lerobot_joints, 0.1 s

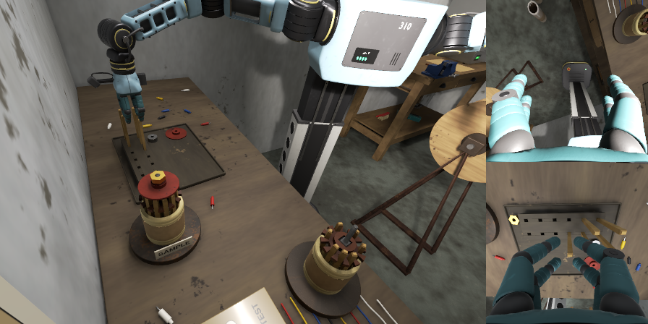R joints 78 120 -100 76 -79 72 -74, 146 -716 1003, 0 0 -100, -88 -47 0, 18, tips 19 -17 131, 19 17 131, -19 17 131, -19 -17 131. L joints 120 43 -93 104 -64 101 -27, 421 150 1259, 0 0 -100, 0 -100 0, 112, tips 19 66 131, 19 -66 131, -19 -66 131, -19 66 131. Torso joints 808. Base. Camera 819 -469 1390, -76 13 -63, 7 99 11
{"right_j1.pos": 78.3, "right_j2.pos": 119.6, "right_j3.pos": -100.1, "right_j4.pos": 76.3, "right_j5.pos": -79.0, "right_j6.pos": 71.7, "right_j7.pos": -73.6, "right_grip.pos": 16, "right_thumb_x.pos": 18.6, "right_thumb_y.pos": -17.0, "right_thumb_z.pos": 131.3, "right_index_x.pos": 18.6, "right_index_y.pos": 17.4, "right_index_z.pos": 131.2, "right_middle_x.pos": -18.6, "right_middle_y.pos": 16.7, "right_middle_z.pos": 131.0, "right_ring_x.pos": -18.6, "right_ring_y.pos": -17.2, "right_ring_z.pos": 131.5, "left_j1.pos": 120.2, "left_j2.pos": 43.2, "left_j3.pos": -93.0, "left_j4.pos": 103.8, "left_j5.pos": -64.3, "left_j6.pos": 101.3, "left_j7.pos": -27.4, "left_grip.pos": 100, "left_thumb_x.pos": 18.6, "left_thumb_y.pos": 66.1, "left_thumb_z.pos": 131.0, "left_index_x.pos": 18.6, "left_index_y.pos": -66.1, "left_index_z.pos": 131.0, "left_middle_x.pos": -18.6, "left_middle_y.pos": -66.1, "left_middle_z.pos": 131.0, "left_ring_x.pos": -18.6, "left_ring_y.pos": 66.1, "left_ring_z.pos": 131.0, "t1.pos": 808.5, "forward.pos": 0.0, "left.pos": 0.0, "turn_left.pos": 0.0}

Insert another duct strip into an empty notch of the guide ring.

{"right_j1.pos": 78.4, "right_j2.pos": 119.4, "right_j3.pos": -100.6, "right_j4.pos": 75.2, "right_j5.pos": -78.9, "right_j6.pos": 71.2, "right_j7.pos": -74.8, "right_grip.pos": 16, "right_thumb_x.pos": 18.6, "right_thumb_y.pos": -17.0, "right_thumb_z.pos": 131.3, "right_index_x.pos": 18.6, "right_index_y.pos": 17.5, "right_index_z.pos": 131.1, "right_middle_x.pos": -18.6, "right_middle_y.pos": 15.9, "right_middle_z.pos": 131.0, "right_ring_x.pos": -18.6, "right_ring_y.pos": -17.5, "right_ring_z.pos": 131.6, "left_j1.pos": 120.2, "left_j2.pos": 43.2, "left_j3.pos": -93.1, "left_j4.pos": 103.7, "left_j5.pos": -64.3, "left_j6.pos": 101.4, "left_j7.pos": -27.4, "left_grip.pos": 100, "left_thumb_x.pos": 18.6, "left_thumb_y.pos": 66.1, "left_thumb_z.pos": 131.0, "left_index_x.pos": 18.6, "left_index_y.pos": -66.1, "left_index_z.pos": 131.0, "left_middle_x.pos": -18.6, "left_middle_y.pos": -66.1, "left_middle_z.pos": 131.0, "left_ring_x.pos": -18.6, "left_ring_y.pos": 66.1, "left_ring_z.pos": 131.0, "t1.pos": 808.5, "forward.pos": 0.0, "left.pos": 0.0, "turn_left.pos": 0.0}
